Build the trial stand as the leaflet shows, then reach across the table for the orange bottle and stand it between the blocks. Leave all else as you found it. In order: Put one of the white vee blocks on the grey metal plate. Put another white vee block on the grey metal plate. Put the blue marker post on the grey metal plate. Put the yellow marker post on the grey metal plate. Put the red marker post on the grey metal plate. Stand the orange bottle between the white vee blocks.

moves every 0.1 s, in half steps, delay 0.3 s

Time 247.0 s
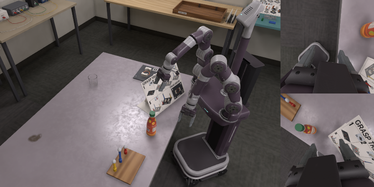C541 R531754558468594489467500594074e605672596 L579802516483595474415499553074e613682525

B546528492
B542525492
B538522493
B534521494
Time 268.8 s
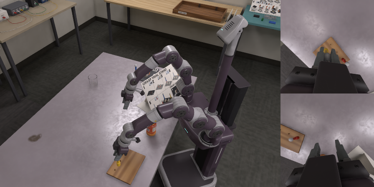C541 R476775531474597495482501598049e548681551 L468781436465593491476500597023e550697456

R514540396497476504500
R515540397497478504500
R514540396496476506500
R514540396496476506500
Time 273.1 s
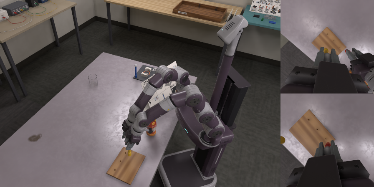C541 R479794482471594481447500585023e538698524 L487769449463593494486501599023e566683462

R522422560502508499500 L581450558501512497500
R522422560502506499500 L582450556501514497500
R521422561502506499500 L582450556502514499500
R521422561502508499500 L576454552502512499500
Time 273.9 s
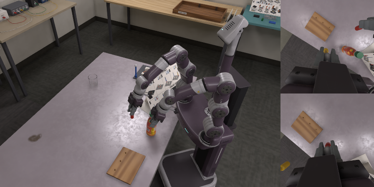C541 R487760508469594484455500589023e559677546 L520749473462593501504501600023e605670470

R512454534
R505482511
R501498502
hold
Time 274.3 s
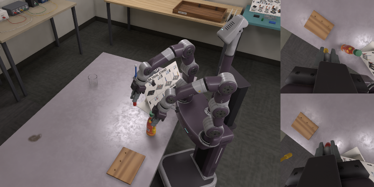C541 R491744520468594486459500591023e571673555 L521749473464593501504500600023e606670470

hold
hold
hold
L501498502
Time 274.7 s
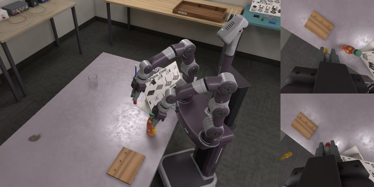C541 R491744520469594486459500591023e572673555 L521749473464593501504500600023e606670470

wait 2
L503498501
hold
B499499500
B496497501
B491495502
B486492502
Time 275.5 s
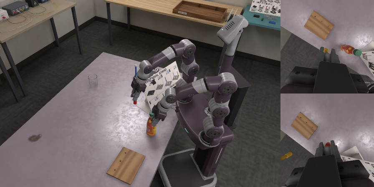C541 R492744520469594486459500591023e572673555 L521749474464593501504500600023e607670470

B481489503
B477486504
B473483504
B469481505
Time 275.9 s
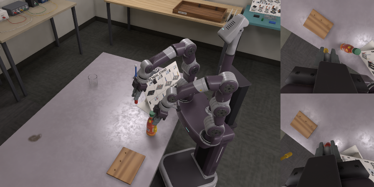C541 R494744523469594486459500591023e574673558 L524749476464593501503500600023e610670473

B464479506
B460476506
B457474507
B454472508
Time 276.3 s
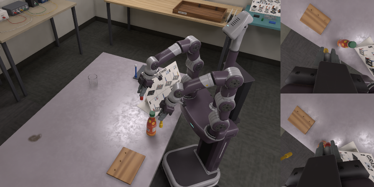C541 R503744532469594486458500591023e583673568 L533749485464593501502500600023e619670483

B450469508
B448468508
B446467509
B443465509
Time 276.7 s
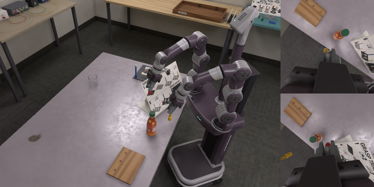C541 R518744545469594485456500590023e597673584 L549749500464593500500500600023e635670499

B441464509
B440463510
B439462510
B438462510
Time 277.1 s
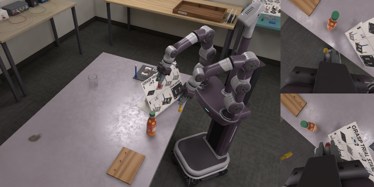C541 R536744564470594484453500588023e613673604 L568749519464593499497500600023e654670521

B438462510
B438462510
B439463510
B439463510
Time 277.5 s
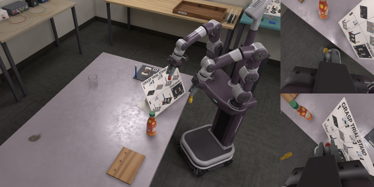C541 R556744586470594483451500587023e632673628 L589748542464593498494500600023e675670546

B440463510
B441464510
B442465509
B446466509
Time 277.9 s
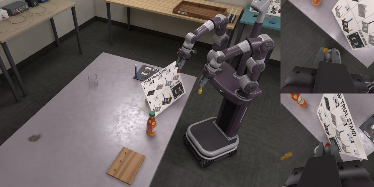C541 R575744608471594482448500585023e650673653 L610749565464593497491500600023e695670572

B447467509
B450470508
B453472507
B457474507
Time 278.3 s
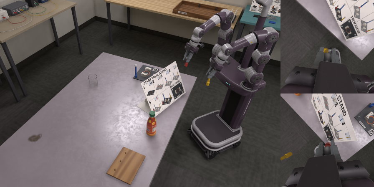C541 R592744629471594482445500584023e666673676 L629748588464593496488500599023e714670597

B460476507
B464478506
B468480505
B472482504
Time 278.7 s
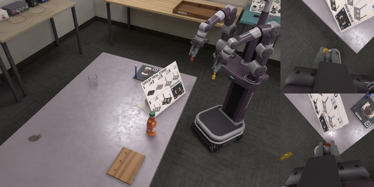C541 R606744647472594481444500583023e678673696 L643748607464593495486500599023e728670618

B476485504
B481489503
B485492502
B490494502
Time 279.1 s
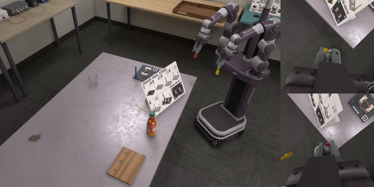C541 R615744660472594480442500582023e687673710 L653748620464593494484500599023e738670632

B495497501
B499497500
B504492500
B508485500
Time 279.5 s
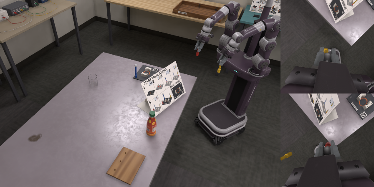C541 R620744666472594480442500581023e691673716 L658748626464593494483500599023e742670639

B511477500
B514469500
B518462501
B521456501
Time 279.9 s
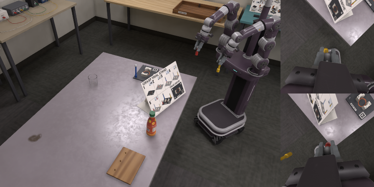C541 R617744667472594481442499581023e688673719 L656748628464593494483500599023e740670642

B524450500
B526446500
B527443501
B528441501
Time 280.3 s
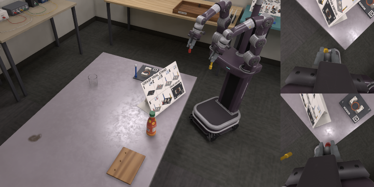C541 R603744678472594480441500581023e674673729 L641748639464593494483500599023e725670653

B529438500
B529438500
B529439500
B529439501
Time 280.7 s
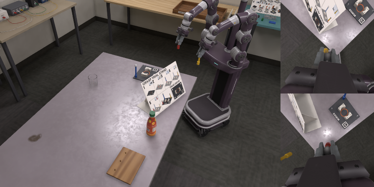C541 R580744695472594480441500581023e651673745 L618749655464593494483500599023e703670669

B527443501
B525446500
B523452500
B521457500
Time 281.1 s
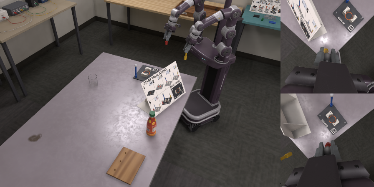C541 R556744713472594480441500581023e627673763 L594749673464593494483500599023e679670687

B517463500
B514470500
B511478501
B507486501
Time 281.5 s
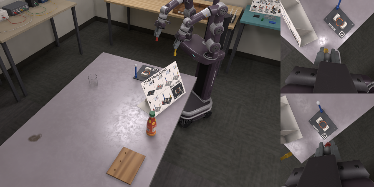C541 R536744727472594480441500581023e607673777 L574749687464593493483500599023e659670701

B503493500
hold
hold
hold
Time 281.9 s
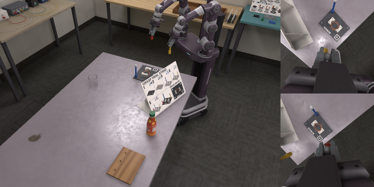C541 R527744734473594480441500581023e598673784 L565749694464593493483500599023e650670708

hold
R468526516500506500500 L468522522500508500500
R434554529500514500500 L439546543499518498500
R419566535500516500500 L423556548501522497500
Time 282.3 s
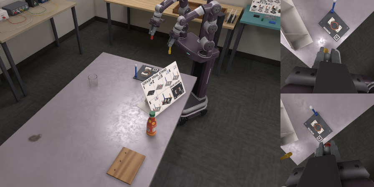C541 R527744734472594480441500581023e598673784 L565748694464593494483500599023e650670708

R418566537500518500500 L422556551502522499500
R423562535501518502500 L429554550501520502500
R424562536501516502500 L431554551501520502500
R424564536501516502500 L429552550503522501500
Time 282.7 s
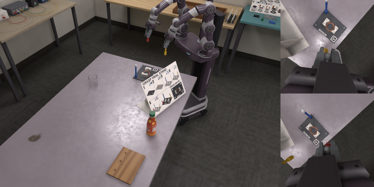C541 R515754739472594482448500585023e589675781 L554757701466594497493501600023e636672707

R422564536499518503500 L426554549503522501500
R423562535500518504500 L428554548501520502500
R423562535500516504500 L429554550502520504500
R423562535500516504500 L430552549502522504500
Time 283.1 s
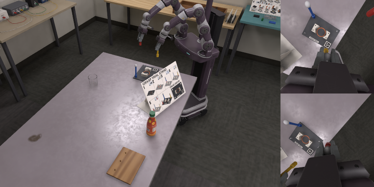C541 R498768747471595486459500591023e573682777 L538769711467594503509500600023e617679709

R429558532501516502500 L431552546502522504500
R457534521501510502500 L437556544502518504500
R487510506 L448558536502516504500
L472558520
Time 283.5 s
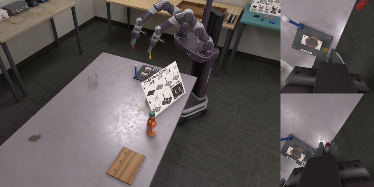C541 R481783754468594490470500596023e557692776 L522781722467594508524500597023e600690713

L492554506
R502496499 L501532502
L503512501
hold
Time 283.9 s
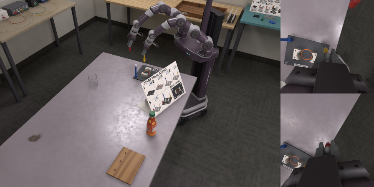C541 R475788757467594492475500597023e553697776 L511793729468594512534499594023e588703716

L504498498
hold
hold
R504496498
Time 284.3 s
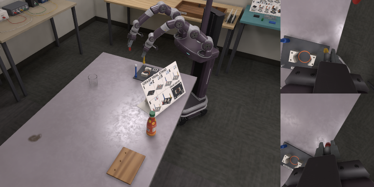C541 R475788757467594492475500597023e552697776 L510799729467594513534500594023e586705716

R505496497 L503496496
hold
hold
hold
hold
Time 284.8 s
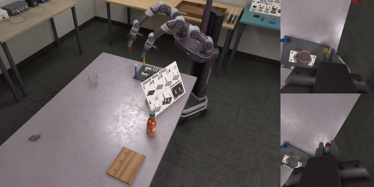C541 R475787757467594492475500597023e553697776 L510799729467594513534500594023e587705716

L504502498
L504508498
L504510498501500502500
L504508500
L506508499
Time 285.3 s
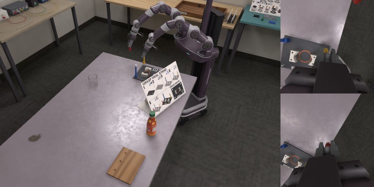C541 R475787757467594492475500597023e553697776 L510799729467594513534500594023e587705716

L505508497
L504508498
L502508499
L502508499
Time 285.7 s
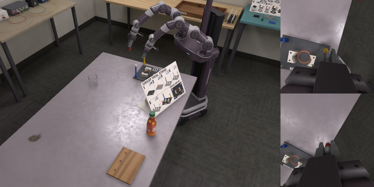C541 R475787757467594492475500597023e553697776 L511802729466593513534499594023e586706716

L502510499
L503510501
L503508501
L502508499
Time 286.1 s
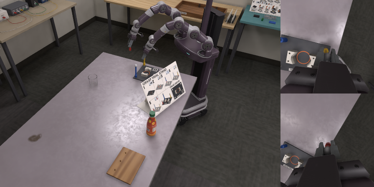C541 R475787757467594492475500597023e553697776 L511804728466593513534500594023e585707716

L504508498
L504508498503500501500
L502508499
L502504499500500500500
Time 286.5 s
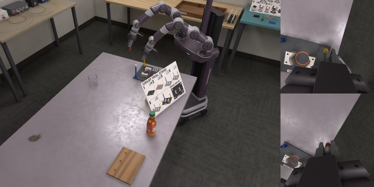C541 R475787757467594492475500597023e553697776 L511807729466593513534500594023e584709716

L502498499500500500500
hold
hold
hold
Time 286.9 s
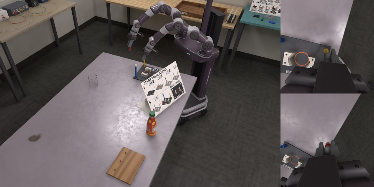C541 R475787757467594492475500597023e553697776 L511808729466593513534499594023e584710716

hold
hold
L504498500500500500528
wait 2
L502498499
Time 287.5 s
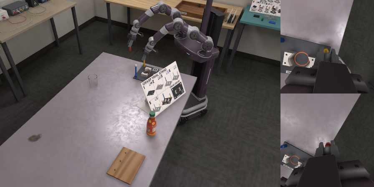C541 R475787757467594492475500597023e553697776 L511808729466593514534499594023e584710716

hold
L509478496
L521448492
R517500476500494500500 L531430481500498500500
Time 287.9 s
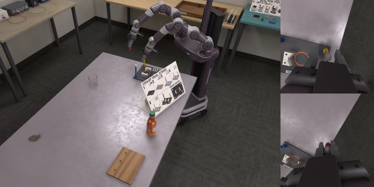C541 R475787757467594492475500597023e553697776 L511808729466593514534499594051e584709716

R538504437500486500500 L536430469499492498500
R551508413502480499500 L542432453500484496500
R553510408501478497500 L547436437501476493500
R553510408499478498500 L552438428500472491500
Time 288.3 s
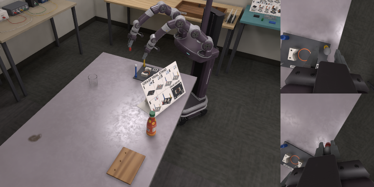C541 R476788755468594491473500596023e553696775 L514799727466593514534499594051e589702714

R553512408499478498500 L553440426498472492500
R554510410499478498500 L553440426498472492500
R554510410500478500500 L553438426499470494500
R554510410500478500500 L553438426499470494500
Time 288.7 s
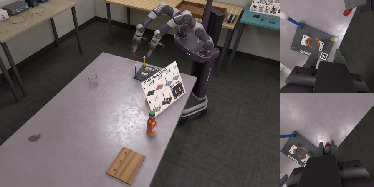C541 R487790735470594487458499591023e557696767 L524785714468594509518497598051e600690709

R553510408497478499500 L553440426499470494500
R551510409497480499500 L551440427497470495500
R552510410498480501500 L553440426497470495500
R552510410498478501500 L555442425497470495500
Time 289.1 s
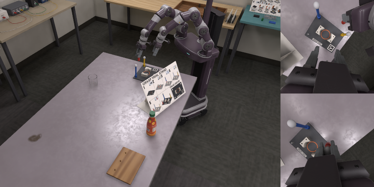C541 R498793715473595484444498583023e561698758 L535772698470595502496496600051e612681704

R553510408498478501500 L555446425497470495500
R553512408498478501500 L559456425496470497500
R551512409496478502500 L563466423496470497500
R549514417496480502500 L566476424496470497500
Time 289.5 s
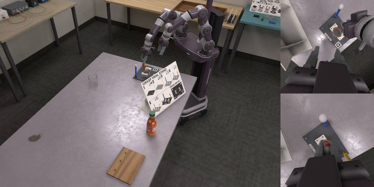C541 R510796695475595479432498573023e565701748 L547759682473596496474497597051e624676701

R543522428498482501500 L569484422496470497500
R528534451497488499500 L574490422497470499500
R512548479497494499500 L574494424496470500500
R505542496 L558498445495476498500
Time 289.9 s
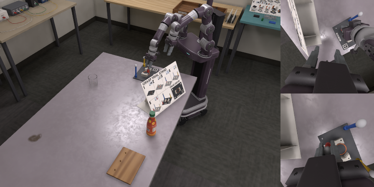C541 R520799676478594475421498561023e569708738 L560751665476597489454499589051e633673700

R501518502498500501500 L525498479
hold
hold
hold
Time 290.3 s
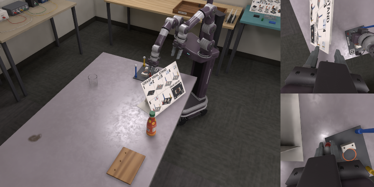C541 R524808669480594473418499557023e569715733 L575750650479596483437500578051e640672699

L503498501
hold
R498498505
hold
